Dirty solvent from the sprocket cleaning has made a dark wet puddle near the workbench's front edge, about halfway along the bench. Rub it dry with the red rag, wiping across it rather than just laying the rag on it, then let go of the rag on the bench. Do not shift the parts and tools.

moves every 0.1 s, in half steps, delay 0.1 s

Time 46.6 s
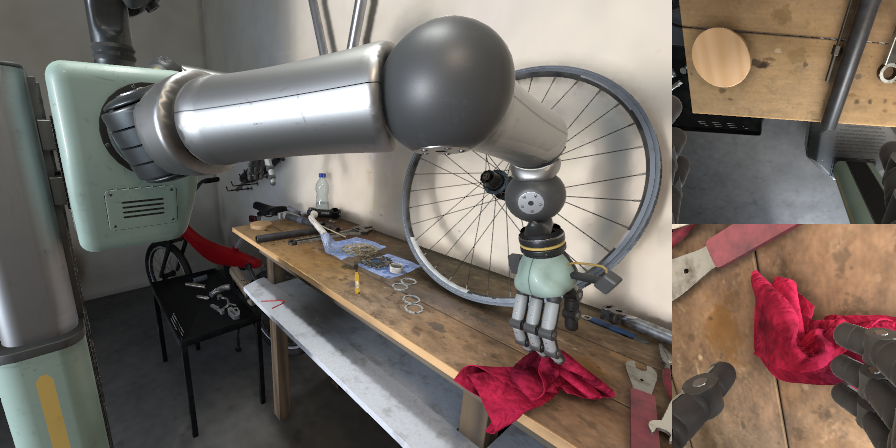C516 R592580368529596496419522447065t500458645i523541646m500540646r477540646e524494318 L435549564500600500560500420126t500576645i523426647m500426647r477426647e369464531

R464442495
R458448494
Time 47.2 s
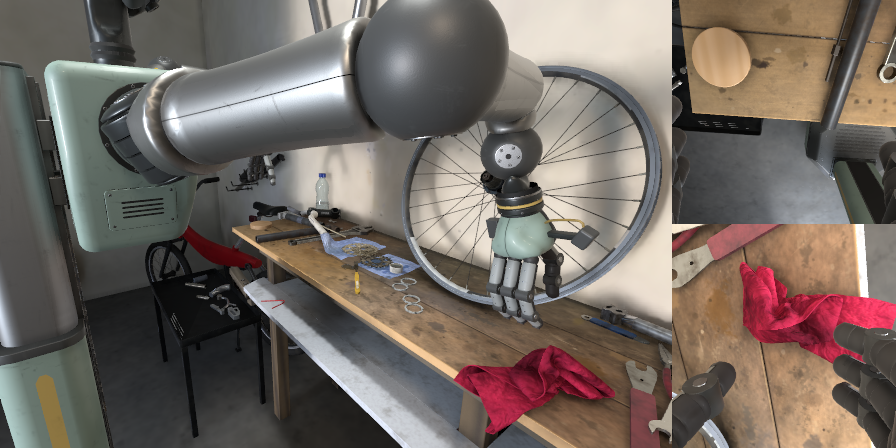C516 R580565367529595496419523446066t500458645i523541646m500541647r477541646e519491310 L435549564500600500560500420126t500576645i523426647m500426647r477426647e369464531

Re498488500
hold
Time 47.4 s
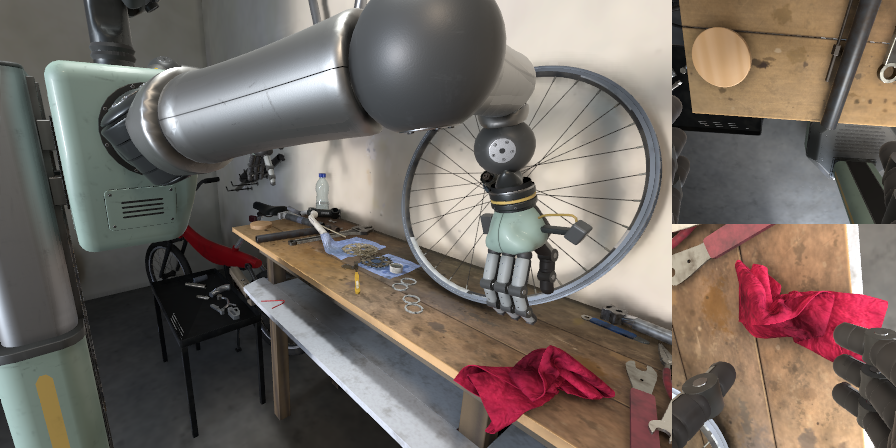C516 R578564367529596496419523447066t500458645i523541646m500541647r477541646e518490309 L435549564500600500560500420126t500576645i523426647m500426647r477426647e369464531

R498498500
hold
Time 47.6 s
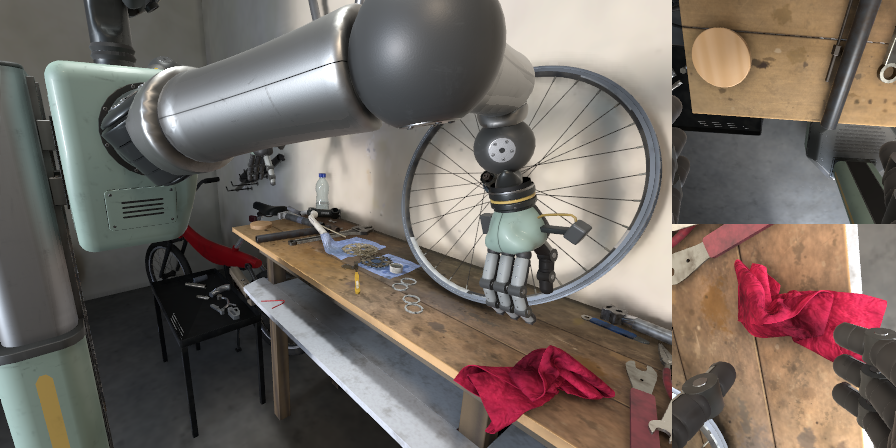C516 R578564367529596496419522447066t500458645i523541646m500541647r477541646e518489309 L435549564500600500560500420126t500576645i523426647m500426647r477426647e370464531

hold
hold
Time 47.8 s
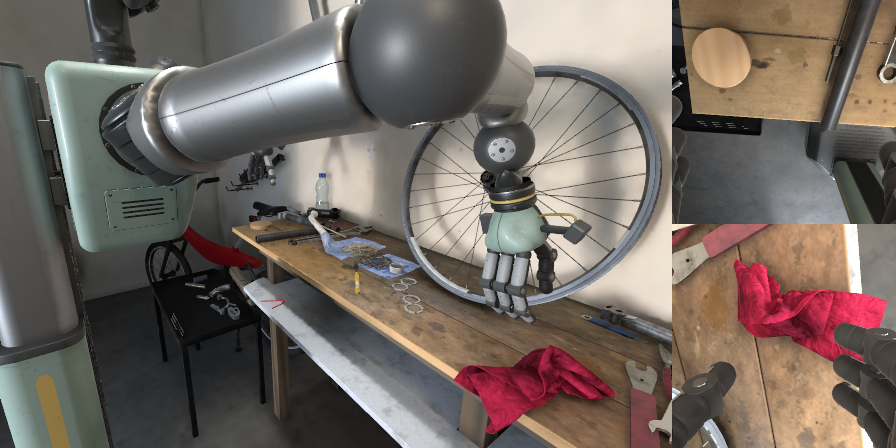C516 R578564367529596496418522447066t500458645i523541646m500541647r477541646e518489309 L435549564500600500560500420126t500576645i523426647m500426647r477426647e370464531

hold
hold
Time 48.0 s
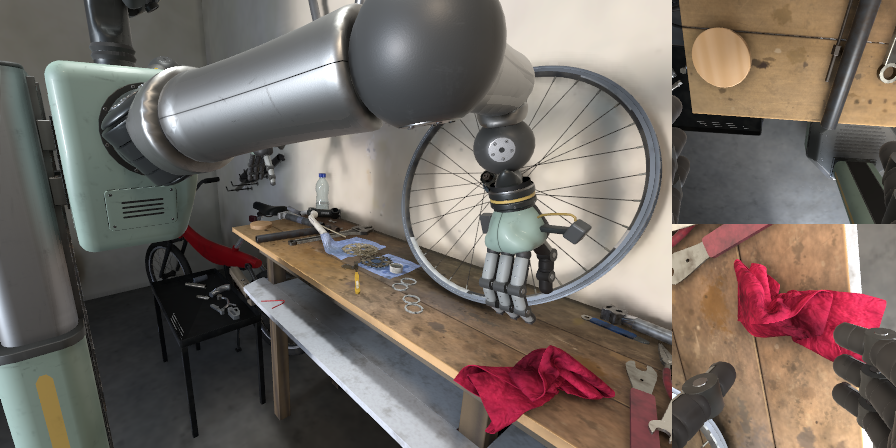C516 R578564367529596496418522447066t500458645i523541646m500541647r477541646e518489309 L435549564500600500560500420126t500576645i523426647m500426647r477426647e369464531

hold
hold
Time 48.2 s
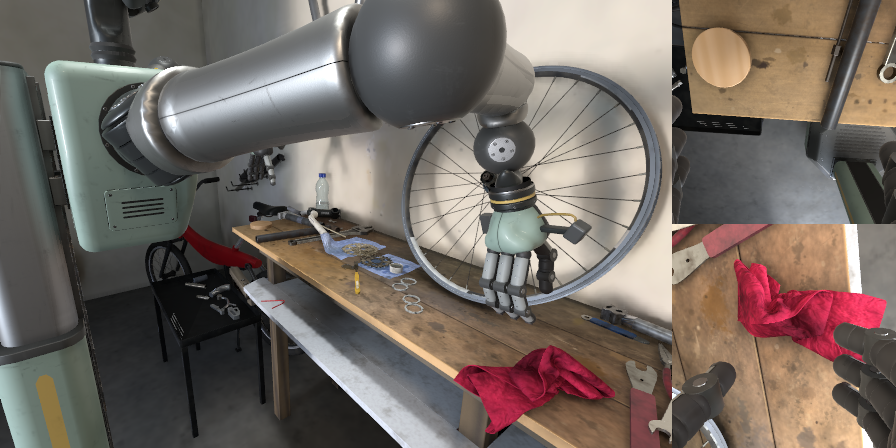C516 R578564367529596496418522447066t500458645i523541646m500541647r477541646e518489309 L435549564500600500560500420126t500576645i523426647m500426647r477426647e369464531

hold
hold
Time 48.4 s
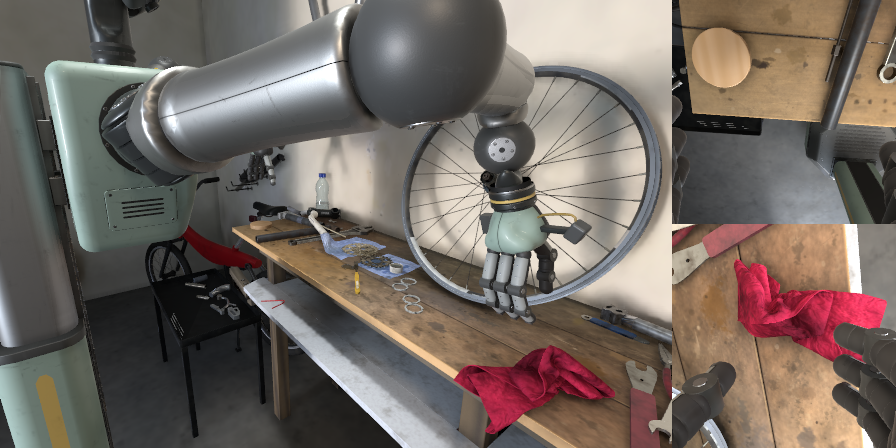C516 R578564367529596496418522447066t500458645i523541646m500541647r477541646e518489309 L435549564500600500560500420126t500576645i523426647m500426647r477426647e369464531

hold
hold
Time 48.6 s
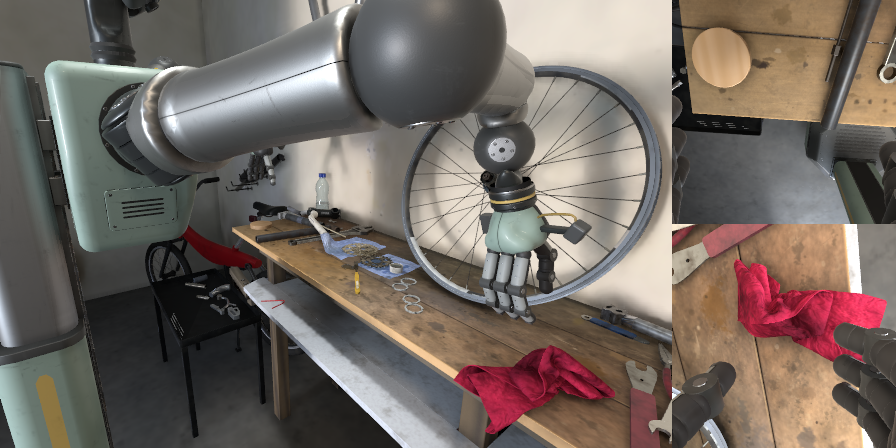C516 R578564367529596496418522447066t500458645i523541646m500541647r477541646e518489309 L435549564500600500560500420126t500576645i523426647m500426647r477426647e369464531

hold
hold
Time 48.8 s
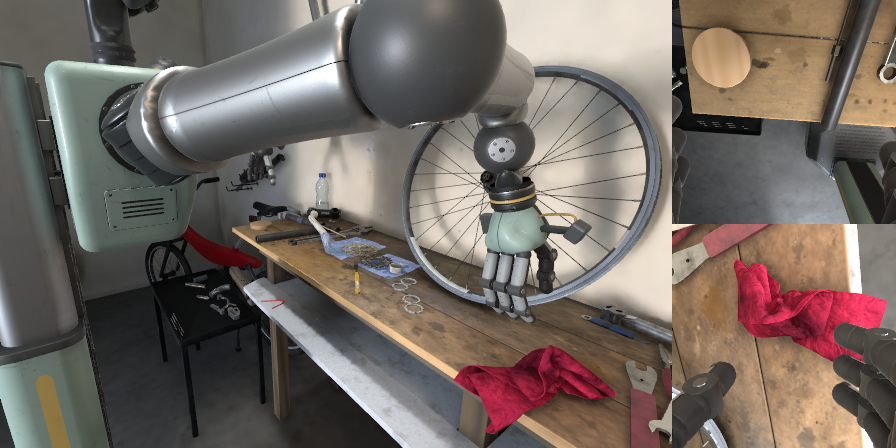C516 R578564367529596496418522447066t500458645i523541646m500541647r477541646e518489309 L435549564500600500560500420126t500576645i523426647m500426647r477426647e369464531

done
